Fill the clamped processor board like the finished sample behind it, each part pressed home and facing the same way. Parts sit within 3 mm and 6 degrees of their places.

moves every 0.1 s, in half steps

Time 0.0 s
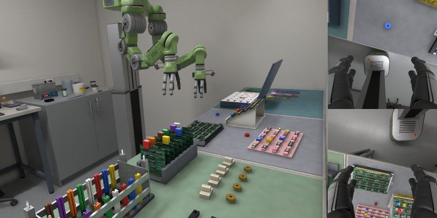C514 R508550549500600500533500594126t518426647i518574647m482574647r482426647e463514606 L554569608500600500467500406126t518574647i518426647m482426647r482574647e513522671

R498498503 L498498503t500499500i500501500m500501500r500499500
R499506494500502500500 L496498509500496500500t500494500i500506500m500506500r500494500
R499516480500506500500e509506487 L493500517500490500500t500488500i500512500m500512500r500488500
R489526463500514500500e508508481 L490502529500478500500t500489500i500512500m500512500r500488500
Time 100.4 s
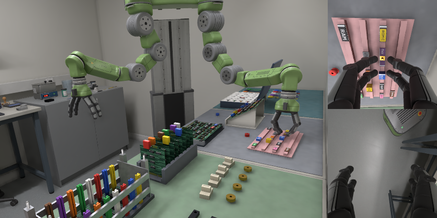C514 R401568515500600500592500462126t518426647i518574647m482574647r482426647e460525560 L628595489492599489579500438020t518519646i518482646m482482647r482518646e589536559

L499520501
L500514503500500500500
L500508503t500498500i500502500m500503500r500498500
Lt500496500i500504500m500505500r500495500
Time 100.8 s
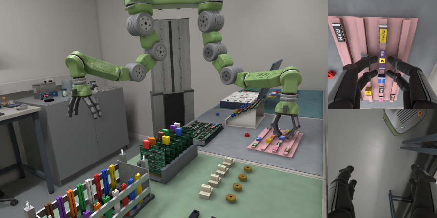C514 R401568515500600500592500462126t518426647i518574647m482574647r482426647e460525560 L629597489492599489579500438019t518518646i518482646m482483647r482517646e589537559

hold
Lt500496500i500504500
Lt500497499i500504499m500505498r500496498
Lt500496499i500506498m500506498r500494498
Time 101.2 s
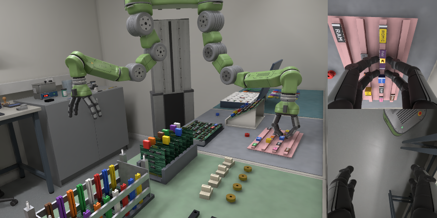C514 R401568515500600500592500462126t518426647i518574647m482574647r482426647e460525560 L629597489492599489579500438013t518515646i518485646m482488646r482512646e589537559

L499502501t500496499i500506498m500506498
L499488501t500496499
L497468503
L487442507499508499500
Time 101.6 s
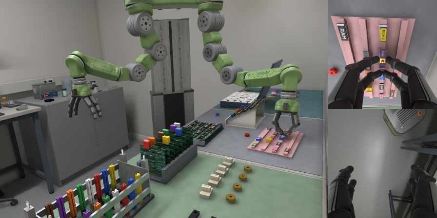C514 R401568515500600500592500462126t518426647i518574647m482574647r482426647e460525560 L628593489492599489578500438012t518514646i518486646m482493644r482508644e589536559

L469428514500520497500i500504499m500500501
L434444524500540494500
L401468534500562492500t500497499
L386490544501584490500i500505498m500500499
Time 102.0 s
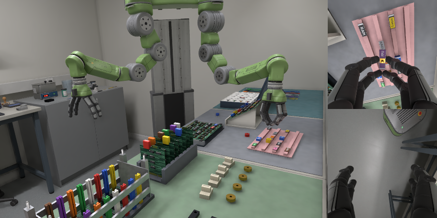C514 R401568515500600500592500462126t518426647i518574647m482574647r482426647e460525560 L613583495494599491553496415012t518514646i518486646m482492645r482508644e582537565

L384496545503600489500t500496499i500507498m500502499r500499500
L386502550503608489500r500498500
L390502554504610490500t500495498
L395502560507610493500
